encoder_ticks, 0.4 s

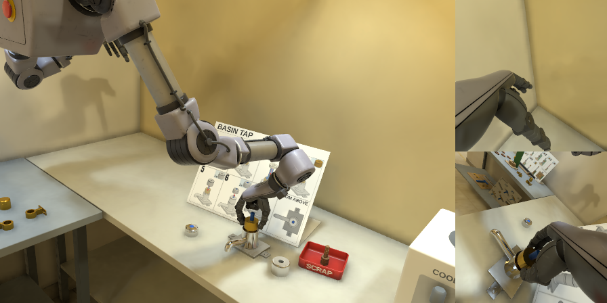R joints 13 21 69 55 -97 -113, 391 -354 79, 1 0 -100, -26 96 0, 37, tips 15 21 124, 23 73 126, 5 73 125, -11 40 66, -27 38 59. L joints 10 33 118 5 -84 76, 536 447 427, 46 -18 -87, -52 -85 -10, 96, tips 15 12 123, 26 -105 124, 5 -106 125, -16 -106 122, -40 -102 103. Torso joints 617. Base. Camera -436 -921 671, 72 59 -36, 66 -75 8
2196,2292,2831,2675,940,762,37,15,21,124,23,73,126,5,73,125,-11,40,66,-27,38,59,2162,2422,3395,2108,1087,2916,96,15,12,123,26,-105,124,5,-106,125,-16,-106,122,-40,-102,103,617,0,0,2048

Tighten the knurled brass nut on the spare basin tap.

2256,2256,2758,2579,854,609,35,15,21,124,23,72,125,5,67,125,-11,40,66,-27,38,59,2162,2422,3396,2110,1087,2916,96,15,12,123,26,-105,124,5,-106,125,-16,-106,122,-40,-102,103,617,0,0,2048
